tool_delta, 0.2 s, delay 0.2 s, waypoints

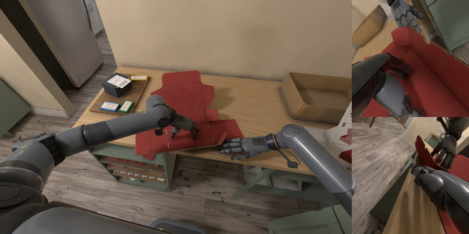R 284 622 293, -17 98 3, -97 -17 19, 28, tips 57 103 74, 33 143 96, 6 152 103, -21 140 103. L 36 590 379, 1 100 2, -100 1 -7, 82, tips 16 3 124, 28 -95 125, 6 -95 124, -17 -97 121. Base. Head 12 50. Camera 1408, 0 77 64, 100 0 0

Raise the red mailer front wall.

R472519502500503482500t500500500i500500500m500501498r499507489 L502502505498502501499t501497500i500500500m500500501r500500500 B500500500
